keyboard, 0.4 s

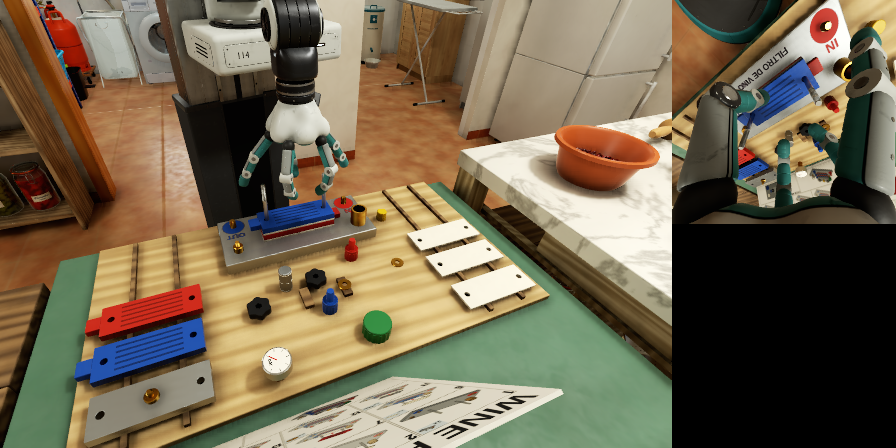R -56 337 537, 1 100 -3, 38 -3 -92, 65, tips 0 -41 146, 100 -32 140, 25 33 146, -23 32 146, -97 -32 141. Base. Camera 481, 2 63 78, 100 -3 0

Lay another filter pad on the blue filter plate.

> d75 r45 w1 x1 index 6 -2 -5 middle -1 -1 0 ring 0 1 1 little -8 -2 -6
